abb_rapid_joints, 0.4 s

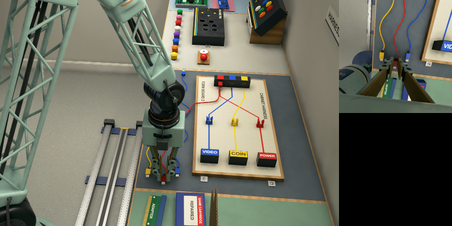R joints 51 20 139 0 21 -51, 330 -374 27, 0 0 -100, 0 -100 0, 15. Torso joints 17. Base. Camera -484 -444 978, 76 5 -65, 8 -100 1
MoveAbsJ [51.3,20.4,138.7,0.2,20.8,-51.5], vmax, fine, tool0;
g_MoveTo 15.3;
Set_torso [17.1];
Set_base [0.0,0.0,0.0];

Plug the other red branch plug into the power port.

MoveAbsJ [51.2,19.6,138.4,0.2,21.9,-51.3], vmax, fine, tool0;
g_MoveTo 0.0;
Set_base [0.1,0.0,0.0];
